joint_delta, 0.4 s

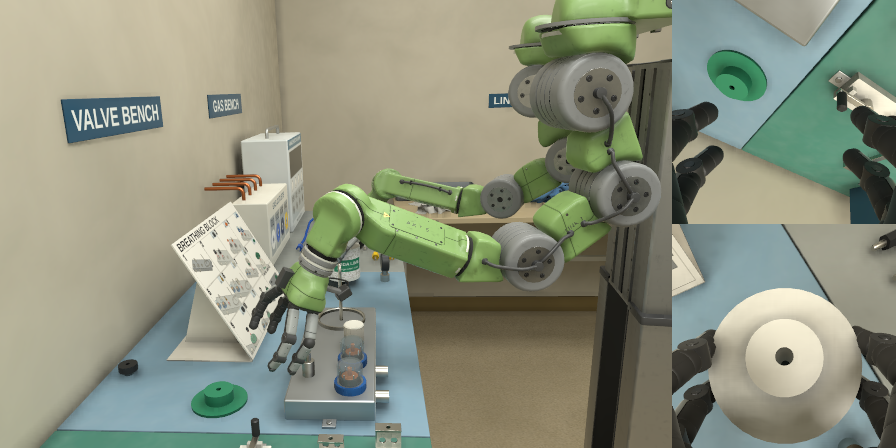R joints 17 -28 72 55 20 -76 113, 574 -350 953, 54 -18 -82, -31 -95 0, 87, tips 18 -51 146, 18 52 147, -18 52 147, -18 -50 146. L joints 15 -24 65 72 31 -100 -35, 554 324 1001, 48 13 -87, -58 79 -20, 96, tips 18 56 147, 18 -56 147, -18 -56 146, -18 56 146. Torso joints 806. Base. Camera 269 1069 1407, 22 -94 -25, -98 -22 -3

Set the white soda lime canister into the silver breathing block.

R499496506504501494504486t500554483i500425465m500426468r500573465 L501500500500500501499501t500499500i500500500m500500500r500500500 B500500500
